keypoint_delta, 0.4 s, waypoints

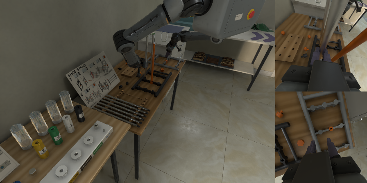R 303 724 1507, -15 93 33, 56 -19 81, 40. L 71 686 1234, 40 50 77, 89 1 -46, 15. Base. Camera 862, 0 62 78, 100 0 0

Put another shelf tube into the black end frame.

R500500500 L498516501488500507514500494 B500500500
